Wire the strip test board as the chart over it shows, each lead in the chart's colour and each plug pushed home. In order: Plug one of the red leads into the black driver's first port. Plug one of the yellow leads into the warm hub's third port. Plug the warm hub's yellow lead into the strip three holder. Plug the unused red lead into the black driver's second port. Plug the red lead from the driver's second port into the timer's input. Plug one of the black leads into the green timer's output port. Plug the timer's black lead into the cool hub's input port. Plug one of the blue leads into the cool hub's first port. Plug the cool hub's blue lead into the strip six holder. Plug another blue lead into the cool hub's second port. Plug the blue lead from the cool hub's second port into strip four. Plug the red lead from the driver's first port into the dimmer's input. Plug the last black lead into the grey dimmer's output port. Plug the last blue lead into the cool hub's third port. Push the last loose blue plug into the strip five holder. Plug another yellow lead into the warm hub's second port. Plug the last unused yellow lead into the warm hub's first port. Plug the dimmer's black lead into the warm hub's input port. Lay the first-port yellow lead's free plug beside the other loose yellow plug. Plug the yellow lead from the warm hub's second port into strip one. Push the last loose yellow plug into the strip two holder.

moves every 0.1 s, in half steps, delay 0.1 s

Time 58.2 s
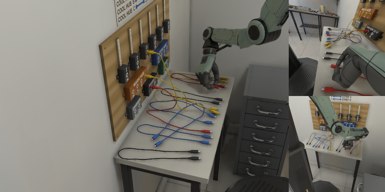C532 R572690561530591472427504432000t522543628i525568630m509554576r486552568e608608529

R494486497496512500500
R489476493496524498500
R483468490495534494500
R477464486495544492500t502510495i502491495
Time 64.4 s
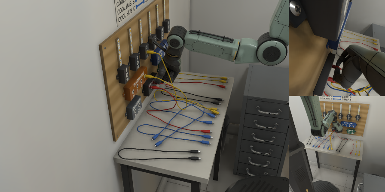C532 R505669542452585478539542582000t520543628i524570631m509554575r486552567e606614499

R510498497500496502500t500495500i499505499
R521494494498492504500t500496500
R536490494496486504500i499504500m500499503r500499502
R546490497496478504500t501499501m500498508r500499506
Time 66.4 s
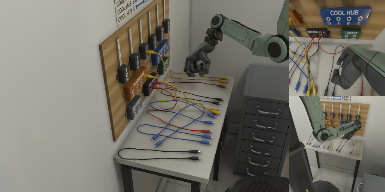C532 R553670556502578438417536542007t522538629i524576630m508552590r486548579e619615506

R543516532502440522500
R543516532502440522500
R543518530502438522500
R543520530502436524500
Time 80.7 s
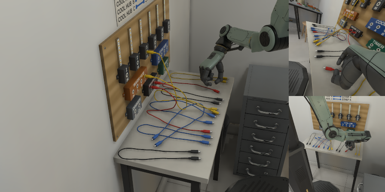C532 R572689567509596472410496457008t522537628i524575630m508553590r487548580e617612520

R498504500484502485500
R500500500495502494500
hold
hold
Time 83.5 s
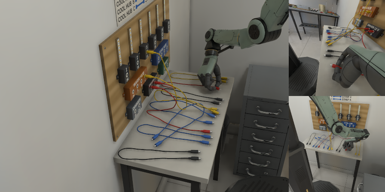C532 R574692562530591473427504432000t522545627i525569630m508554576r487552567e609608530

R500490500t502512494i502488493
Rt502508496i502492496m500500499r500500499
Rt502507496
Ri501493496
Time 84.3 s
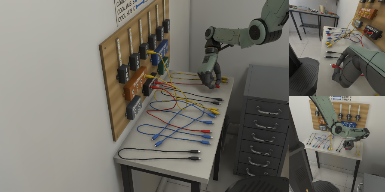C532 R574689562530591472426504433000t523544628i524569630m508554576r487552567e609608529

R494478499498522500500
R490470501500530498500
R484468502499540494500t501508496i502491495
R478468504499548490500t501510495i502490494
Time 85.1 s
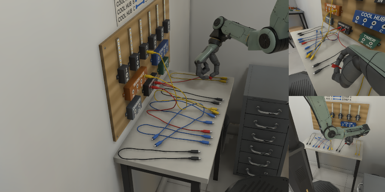C532 R565677563519589458402515488000t523544628i528569630m508554576r487552567e616613518

R457482510502568482500
R455486513502566482500t503518490
R457490512502564484500
R457490510505564485500
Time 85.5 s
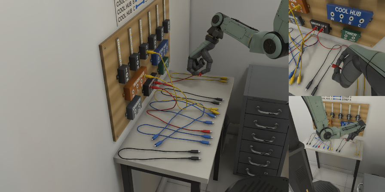C532 R555673566509587451412529537000t523545628i525569630m508554576r487552567e617614510

R457492510505564487500
R457492510505562489500
R459494510505560489500
R461496510505558493500
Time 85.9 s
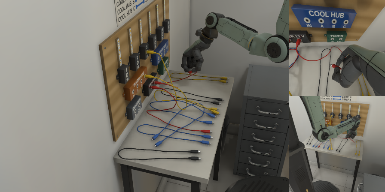C532 R545671568494588453443535574000t523545628i525569630m508554576r487552567e618615504

R463496508508558495500
R464496506508556497500
R466498505508554499500
R466498505508554499500
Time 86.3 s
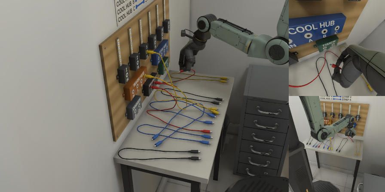C532 R536671571479591464481533593000t523545628i525569630m508554576r487552567e618615502

R466498505508554501500
R466498505510552503500
R470500503510548503500
R474500503508542503500i503482487
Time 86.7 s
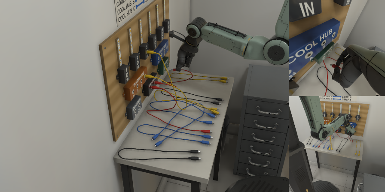C532 R529670573466592481519526595000t523545628i525569630m508554576r487552567e615615501

R482500502506532503500
R488498501506520501500
R496500500502510500500
Rt502513493i502486490m500500499
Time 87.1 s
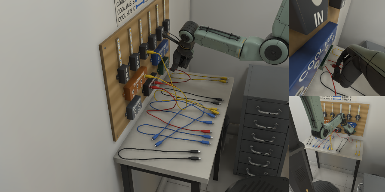C532 R525670573462592494538522590000t523545628i525569630m508554576r487552567e612615502

Rt502509496i502489493m500501498r500500499
Rt501506497i500492494m500500499
hold
R498500500
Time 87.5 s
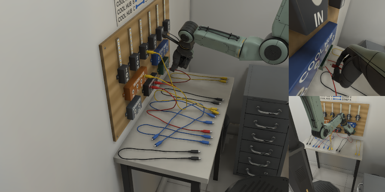C532 R525670574462592493538522590000t523544628i525569630m508555574r487552566e611615502

R494498503502502502500
R490498505502502504500
R490498503500502502500
R492498503500502502500
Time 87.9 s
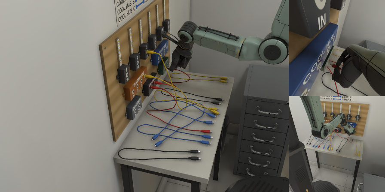C532 R523670574461592495539522589000t523544628i525569629m508554574r487552566e611615502

R490498503
R488500505
R488498505
R488496505
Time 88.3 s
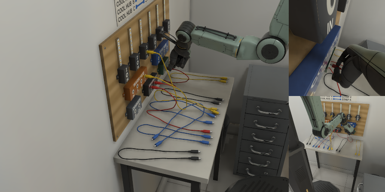C532 R521670575460592495540522589000t523544628i525569629m508554574r487552566e609614503

R486496505
R484498506t502509496i502490494m500500501r500500501
R484498506t503511495i503488493
R484498506t504513495i503486492
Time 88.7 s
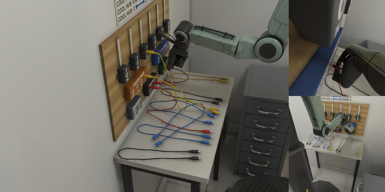C532 R520669576460592495540522589000t522544627i525569629m508554575r487552567e607614504

R484498506t504515493i503484490
R482496504t505516492i502482488
R482496504t506517491
R482498506
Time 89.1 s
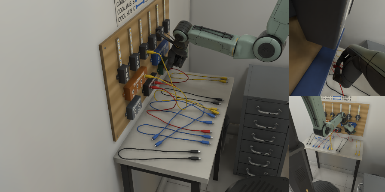C532 R519670576460592495540522589000t521545627i525569630m508554575r487552567e606613505

hold
hold
R490496503t506516492
R492496503t503508497i501491495
R494496503t500499500i500499500
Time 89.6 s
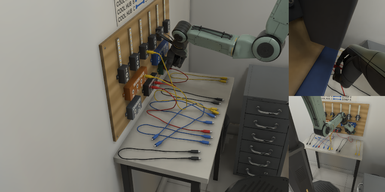C532 R518670576460592495540522589000t521545627i525569630m508554575r487552567e605613505

Ri500501500
R494498501t500499500
R498500498t500499500i500501500
R502500498t500498500i500502500
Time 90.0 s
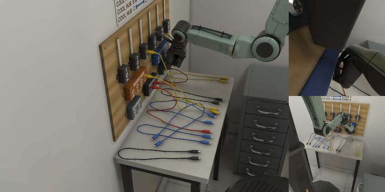C532 R517669577460591495539522589000t521544628i525570630m508554575r487552567e605613505

R508498495500496500500t500496500i500504500
R513496493498490502500i500504500
R523492488494480505500i500502500m500500501r500500501
R530490483492470505500t501498501i499501500m500499506r500498505
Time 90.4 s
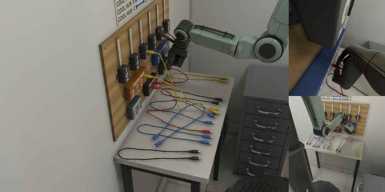C532 R519668575459591492534523591005t521540627i525574630m508554575r487552567e607614504

R534490481494460503500m500499507r500499506
R538492478494452501500m500499506r500498505
R540496478494448501500m500499506r500498505
R538500478496444500500t501499500m500499506r500498505
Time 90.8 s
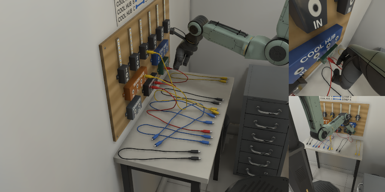C532 R527666570464590475503528596006t522538628i524575630m508553583r487550574e616615500

R538502478496442500500r500499504
R540504478496442500500m500500503r500500503
R538506478498442502500
R538508478498442504500r500500501
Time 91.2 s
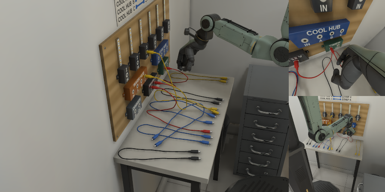C532 R536667564478589459462530587007t522538628i524575630m508552589r487549579e621616498

R538510478498440504500
R538512478499438506500
R540514478499438508500
R540514478501436510500
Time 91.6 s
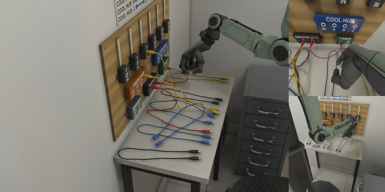C532 R546669559495588453426528561007t522538628i524575630m508552589r487549579e622616499

R540514476501434512500
R540516476499432512500
R540520476497432514500
R540522478498430516500
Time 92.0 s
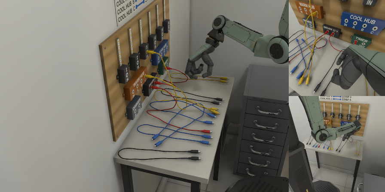C532 R555673553510589454403519516007t522538628i524575630m508552589r487549579e621616502

R540526478498428516500
R538528478498426516500
R534532481497430514500
R529534485499434510500
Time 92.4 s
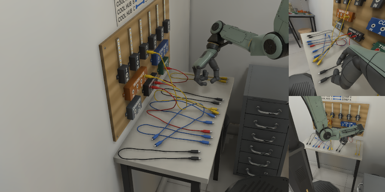C532 R564679549520590462407505463007t522538628i524575630m508552589r487549579e617614510

R523536488499442508500
R517536492498450504500
R510530497500462502500
R504522500500476500500
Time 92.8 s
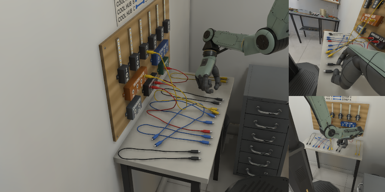C532 R569687547529591471430500429007t522538628i524575630m508552589r487549579e612612517

R502514500500488498500
hold
hold
hold
R508506495502500500500
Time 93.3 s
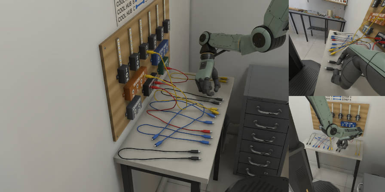C532 R570689547532591474436500423007t522538628i524575630m508552589r487549579e610611520

R515512490504500500500
R519518488506500499500
R517520488506500499500
R511520493
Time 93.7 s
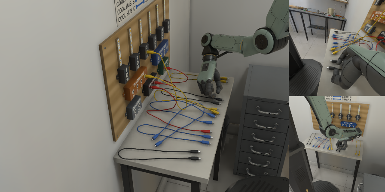C532 R572692546532592476436502423007t522538628i524575630m508552589r487549579e612612516

R506516499
R505512508500494500500
R507510513502490500500
R508512515502488500500i499501501
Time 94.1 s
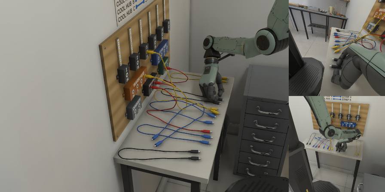C532 R574695546532592478437503422007t522538628i524575630m508552589r487549579e612612516

R507512513500488498500
R505508508i499501501
R500504504502498500500t500501500i500499500
hold
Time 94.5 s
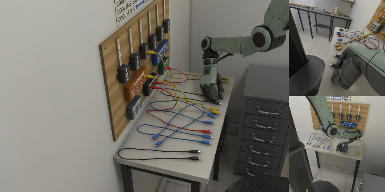C532 R575696549534592480443503418007t522538628i524575630m508552589r487549579e610611520

Rt500505498i501495498m500500498r500500498
R500504500t501510496i502491496m500500496r500500496
R500504500t501514494i502487494
Rt501514493i502488494m500500496r500500497
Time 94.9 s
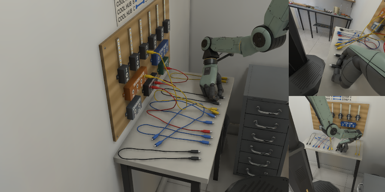C532 R575697549534592481443503418000t523542627i525570628m508552587r487549577e610611520

Rt501511495i502490496m500500496r500500497
Rt501509496i502491496m500500496r500500497
Rt500505497i501494497m500500496r500501497
Rt500508496i501492496m500500496r500501497
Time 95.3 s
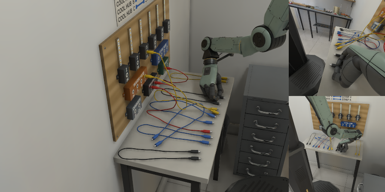C532 R575697549534592481443503418000t523544627i525570628m508552582r487549573e610611520

R500500500t501510495i502490495m500500496r500501497
R500494500t501512494i502488494m500501497r500501497
R500486500t501511494i502489494m500501498r500501497
R500476500t500507496i501493496m500501498
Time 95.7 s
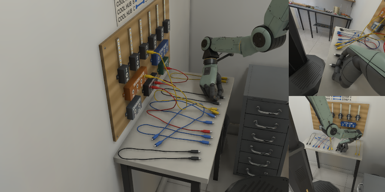C532 R575696549534592481443503418000t523544627i525569629m508553577r487550569e610611520

R500470500t500504498i501496498m500501498r500501498
R500474500m500501499
R500482500
R500490500r500501500
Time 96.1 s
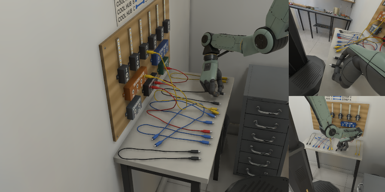C532 R575691549533592481443504418000t523544627i525569629m508554575r487551567e611612517

Rt500507498i501492498
hold
Rt500508497i501492497m500500501r500500501
R500498500t501509496i502492496
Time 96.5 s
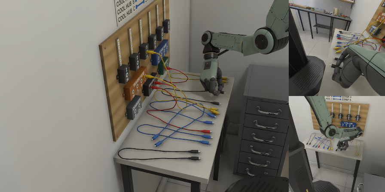C532 R576690549534592481443503418000t523544628i525569630m508554575r487552567e611612517

R500492500500506500500
R498486500500514500500
R496476502498526502500
R494468505498538500500
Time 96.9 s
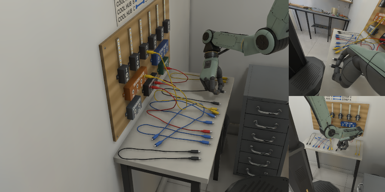C532 R575688549533592479439503421000t523544628i526569630m508554576r487552567e612612516

R491466511500548496500t501510496i501490495
R487468515497558494500t501512494i501488493
R482470522497566492500t502514493i502487492
R478474524497572488500t502516492i503485491
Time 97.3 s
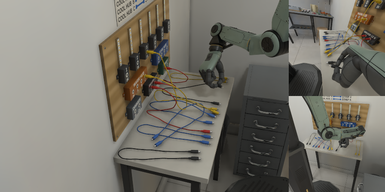C532 R573681550524591468415504447000t523544628i525569630m508554576r487552567e617614512

R475476529494576484500t502518490i503483489
R473480533492578483500t502519489i503481488
R471484535492576481500
R469488533492574481500
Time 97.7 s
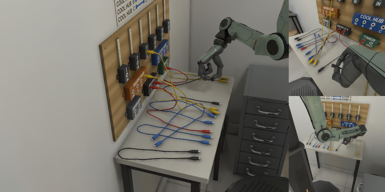C532 R567675556512588453401514501000t523545628i524569630m508554576r487552567e620615507

R467490533492572483500
R465492534492570483500
R465494532492566483500
R463494532492562485500
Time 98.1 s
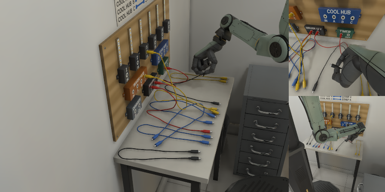C532 R559672563495583445419529551000t523545628i524569630m508554576r487552567e621615504

R459496532492562485500
R457496530492562485500
R455496531493560487500
R455496529495558488500
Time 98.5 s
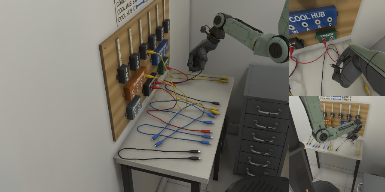C532 R549671570478581445455542579000t523545628i524569630m508554576r487552567e620615504

R454498527495558488500
R454498525495558488500
R454498523495556490500
R458498522495552492500
